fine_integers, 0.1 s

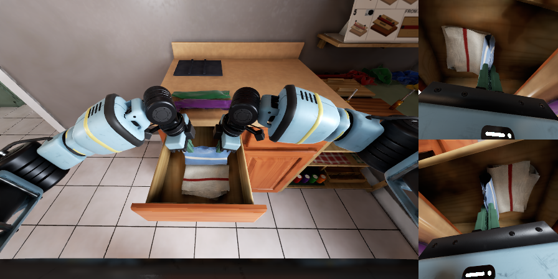R 520 -37 854, 13 24 -96, -99 0 -13, 3. L 517 68 859, 13 -24 -96, 99 -5 14, 3. Base. Head 0 49. Camera 209 0 1256, 66 0 -75, 0 -100 0
52010,-3650,85403,-20487,20224,1107,308,51712,6822,85923,21019,19578,-1041,342,0,0,0,7,8484

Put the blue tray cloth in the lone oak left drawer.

51510,-3651,85103,-20496,20211,1102,0,51212,6819,85624,21049,19562,-1010,508,2,-18,0,27,8480
